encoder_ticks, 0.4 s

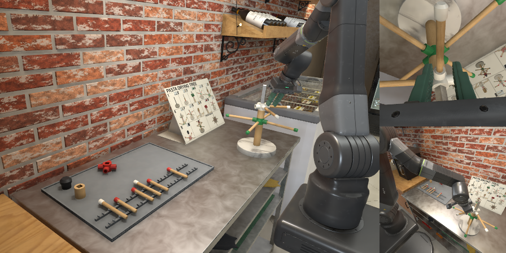R joints 48 28 88 17 42 157, 407 -411 264, 41 -16 -90, 55 83 11, 26. Torso joints 539. Base. Camera 18 759 577, 54 -76 -35, -81 -59 5
2592,2361,3050,2244,2527,3832,26,539,0,0,2048

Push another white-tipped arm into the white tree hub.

2517,2332,3077,2179,2576,3624,26,539,0,0,2048
